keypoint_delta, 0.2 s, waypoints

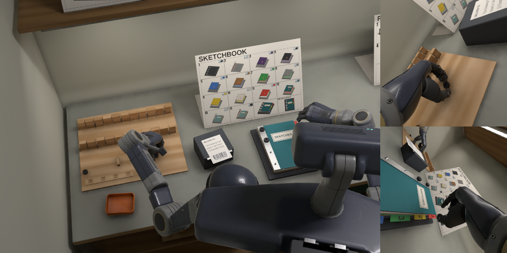R 376 1325 1096, -31 83 46, -86 -45 24, 9, tips 15 30 124, 15 64 126, 6 44 74, -10 40 66, -21 39 60. L -188 1398 1015, 0 100 0, -39 0 -92, 29, tips 15 -25 124, 24 -69 126, 6 -69 126, -10 -41 67, -21 -39 60. Base. Camera 1422, -3 77 63, 100 4 0

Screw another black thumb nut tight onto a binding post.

R500500500t500500500i500500500m500500500r500500500l500500500 L500500500505500511496500489t500495500i500507500m500506500l500500500 B500500500
